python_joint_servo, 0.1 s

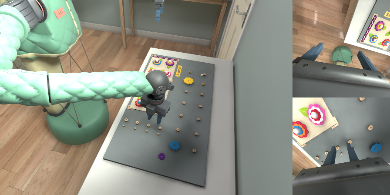R joints 106 65 -117 99 -85 76 -37, 765 -484 60, 0 1 -100, 94 -34 -1, 34. L joints 94 49 -84 118 -84 96 -111, 668 176 208, 0 0 -100, 0 -100 0, 110. Torso joints 581. Camera 838 -1006 739, -14 68 -72, 98 21 0
right.servo_j([1.847, 1.128, -2.035, 1.736, -1.483, 1.334, -0.653])
right.gripper.move(0.034)
left.servo_j([1.639, 0.862, -1.467, 2.065, -1.465, 1.683, -1.929])
left.gripper.move(0.110)
torso.move(0.581)

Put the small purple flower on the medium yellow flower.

right.servo_j([1.830, 1.139, -2.020, 1.637, -1.479, 1.343, -0.690])
